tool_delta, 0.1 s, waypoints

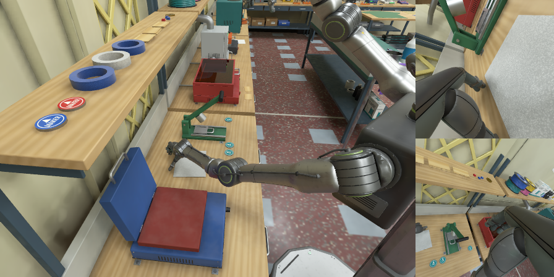R 207 166 1092, 0 100 0, -62 0 78, 114, tips 18 -13 147, 25 124 148, 5 125 149, -15 125 145, -33 123 122. L -214 950 1027, -49 87 5, -3 4 -100, 114, tips 18 13 147, 28 -123 149, 8 -125 149, -12 -48 79, -26 -47 71. Camera 969, 0 61 79, 100 0 0

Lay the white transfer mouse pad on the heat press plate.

R501500500500500500500 L549513478501497501499t499500500i501499499m500500500l500501500
